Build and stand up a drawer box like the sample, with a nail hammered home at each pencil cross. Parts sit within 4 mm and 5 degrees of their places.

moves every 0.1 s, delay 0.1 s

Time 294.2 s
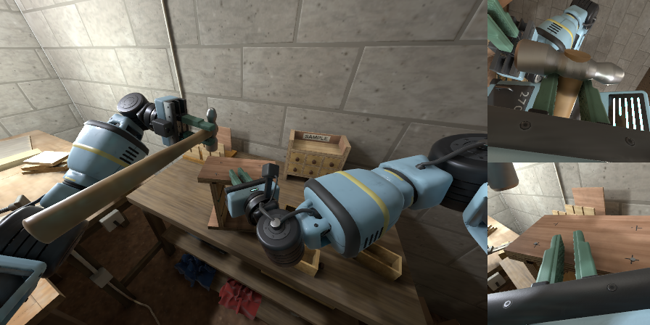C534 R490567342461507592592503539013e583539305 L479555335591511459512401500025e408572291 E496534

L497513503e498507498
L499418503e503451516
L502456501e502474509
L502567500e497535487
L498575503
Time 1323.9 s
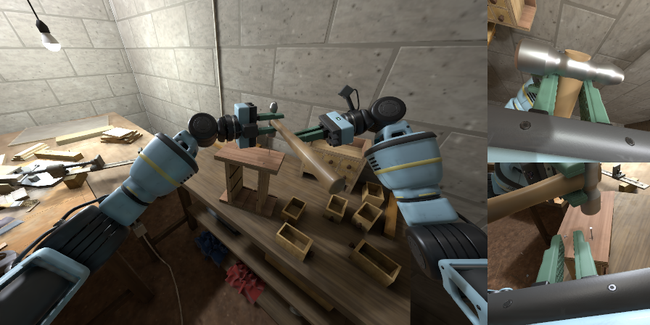C534 R534550359408538504504500600013e594575295 L523543366596500529500400502025e426571294 E496535

R515490496493495483500
R514492496494496484500e502464508
R508495494495498489500e505476503
R502501493497500495500e507492499
R491509494500502504500e507515494
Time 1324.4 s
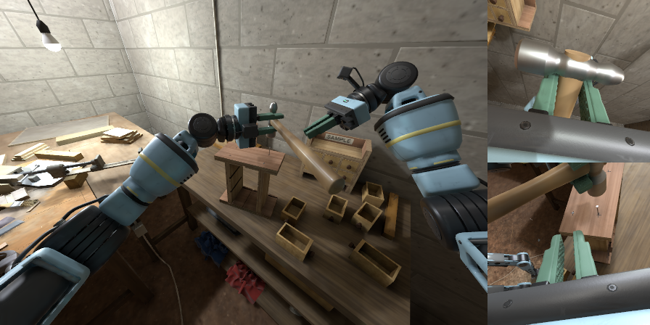C534 R539547356419558494500510600013e596561298 L523544366596501529500400502025e426571294 E496535

R482513496503504512500
R479516497505505516500
R479515496505506517500
R480515496505506517500 L500499500500500499500
R480515496505506517500
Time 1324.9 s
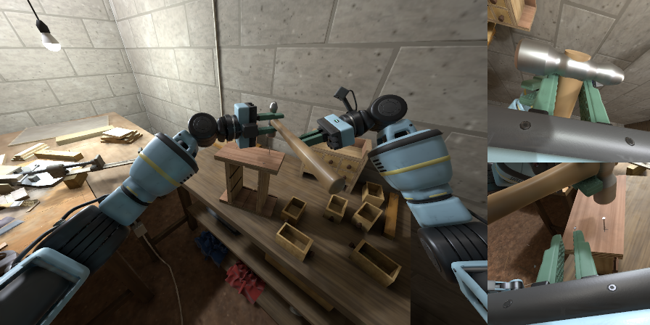C534 R529555354406534506507503600013e598581291 L523543366596500529500400502025e426571294 E496535

R478516497505505516500
R476517498504504513500
R474516500502503509500
R475514502501502504500
R479512502
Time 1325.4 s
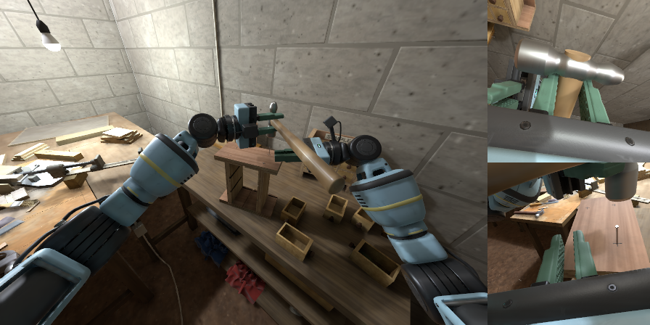C534 R516563354402514514514500599013e592596284 L523543366596500529499400502025e426571294 E496535

R485509501
R492505501 L500499499
hold
hold
hold
Re505497500
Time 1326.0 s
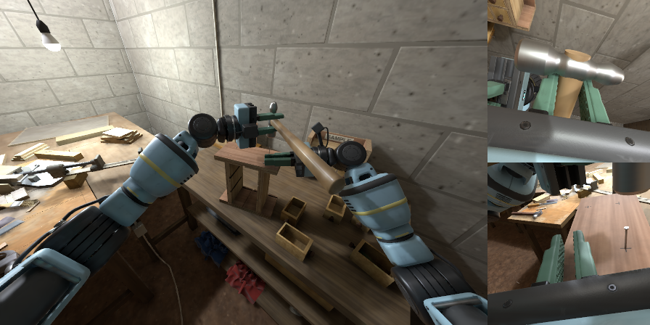C534 R512566354402514514514499599013e590597284 L523543366596500529499400502025e426571294 E496535

Re513492500
Re519487500
Re520485500
Re518486500
hold
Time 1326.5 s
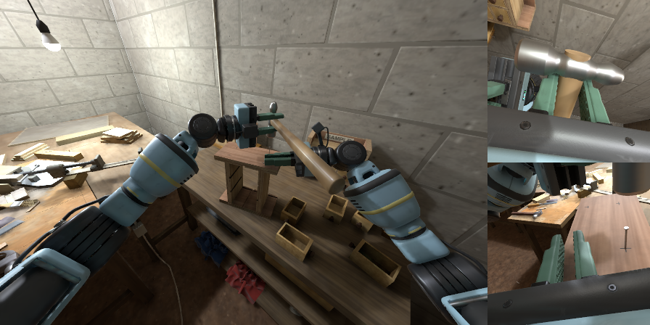C534 R512565354402514514514499599013e598591285 L523543366596500529499400502025e426571294 E496535

hold
R500500500
hold
R500500500500500501500
R500500499
R500502499
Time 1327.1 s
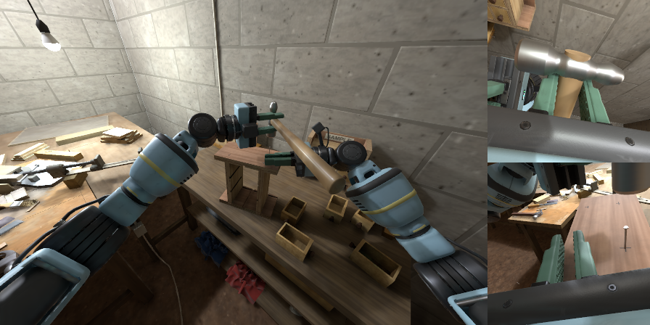C534 R512565354402514514514500599013e599591284 L523543366596500529499400502025e426571294 E496535

R500504500
R500504500
R500503500
R500503499
R500504499
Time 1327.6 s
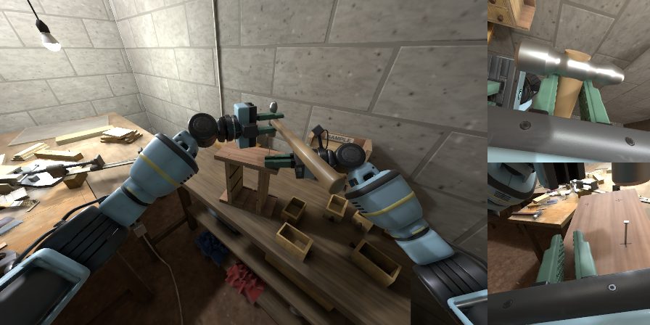C534 R512567354402514514514500599013e599592284 L523543366596500529499400502025e426571294 E496535

R500504500
R500505500
R500507500
R500508500
R500509500
